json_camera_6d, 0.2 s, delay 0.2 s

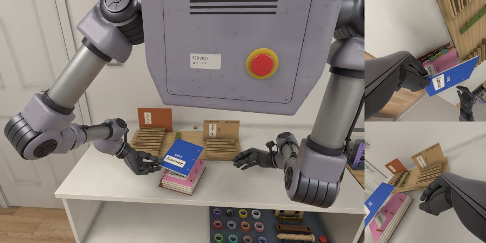R 221 166 992, -87 42 25, 12 -32 94, 4, tips 15 37 125, 21 57 125, 5 57 125, -12 57 122, -30 58 110. L -86 160 950, 99 10 0, 8 -78 -62, 0, tips 14 -42 124, 21 -54 125, 5 -54 125, -12 -43 56, -28 -40 50. Base. Camera 690, -2 -89 -46
{"right": {"position": [0.221, 0.166, 0.992], "rotation": [-0.475, -0.848, -0.235, 0.115, -0.325, 0.939], "gripper": 0.004, "thumb": [0.015, 0.037, 0.125], "index": [0.021, 0.057, 0.125], "middle": [0.005, 0.057, 0.125], "ring": [-0.012, 0.057, 0.122], "little": [-0.030, 0.058, 0.110]}, "left": {"position": [-0.086, 0.160, 0.950], "rotation": [0.061, -0.615, 0.786, 0.084, -0.782, -0.618], "gripper": 0.000, "thumb": [0.014, -0.042, 0.124], "index": [0.021, -0.054, 0.125], "middle": [0.005, -0.054, 0.125], "ring": [-0.012, -0.043, 0.056], "little": [-0.028, -0.040, 0.050]}, "base": [0.000, 0.000, 0.000]}

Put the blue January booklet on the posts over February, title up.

{"right": {"position": [0.221, 0.166, 0.992], "rotation": [-0.474, -0.848, -0.236, 0.115, -0.325, 0.939], "gripper": 0.004, "thumb": [0.015, 0.037, 0.125], "index": [0.021, 0.057, 0.125], "middle": [0.005, 0.056, 0.125], "ring": [-0.012, 0.057, 0.122], "little": [-0.031, 0.058, 0.110]}, "left": {"position": [-0.084, 0.172, 0.953], "rotation": [0.031, -0.580, 0.814, 0.058, -0.812, -0.581], "gripper": 0.000, "thumb": [0.020, -0.077, 0.105], "index": [0.019, -0.035, 0.116], "middle": [0.005, -0.038, 0.116], "ring": [-0.012, -0.043, 0.056], "little": [-0.027, -0.040, 0.051]}, "base": [0.000, 0.000, 0.000]}
